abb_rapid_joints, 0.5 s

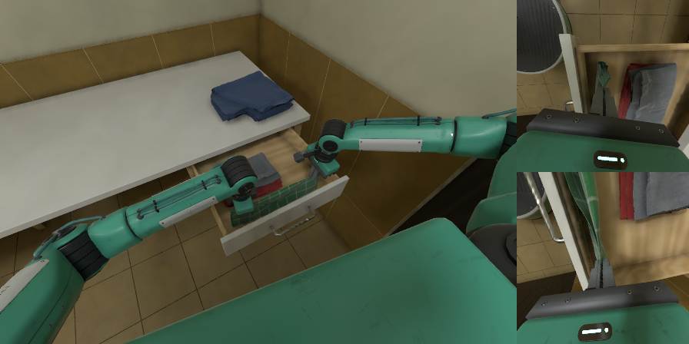R joints 69 67 -96 109 69 -64 -51, 513 -376 797, 11 2 -99, 98 15 12, 3. L joints 53 6 -80 95 47 -97 171, 474 -98 798, 12 0 -99, 99 -4 12, 2. Torso joints 647. Base. Head -20 52. Camera 126 -29 1431, 58 -21 -79, -34 -94 0
T_ROB_R: MoveAbsJ [68.9,67.2,-95.7,109.3,68.6,-63.9,-51.3], vmax, fine, tool0;
T_ROB_R: g_MoveTo 2.8;
T_ROB_L: MoveAbsJ [53.1,5.6,-80.3,95.4,46.6,-96.7,170.9], vmax, fine, tool0;
T_ROB_L: g_MoveTo 2.4;
Set_torso [646.5];
Set_base [0.0,0.0,0.0];
Set_head [-20.1,51.6];

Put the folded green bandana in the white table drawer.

T_ROB_R: MoveAbsJ [67.1,62.3,-96.7,102.0,71.3,-64.5,-54.1], vmax, fine, tool0;
T_ROB_R: g_MoveTo 4.4;
T_ROB_L: MoveAbsJ [51.4,5.0,-79.9,88.5,48.9,-93.3,169.4], vmax, fine, tool0;
T_ROB_L: g_MoveTo 4.0;
Set_base [0.1,0.1,0.0];
Set_head [-20.0,51.6];
